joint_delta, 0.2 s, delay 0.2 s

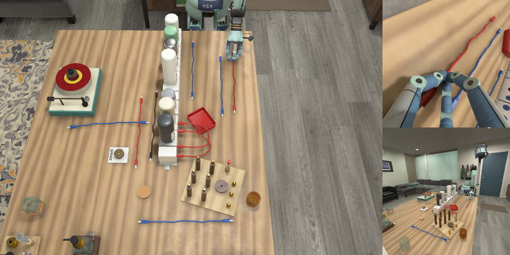R joints -22 47 133 26 -50 61, 443 113 28, 67 -6 -74, 30 -89 34, 0, tips 0 -6 147, 1 3 146, -8 6 147. Torso joints 285. Base. Camera 1701 -129 1469, -50 0 -87, 1 100 0

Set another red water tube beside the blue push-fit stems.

R500512501491488512560t500538467i463476451m543474449
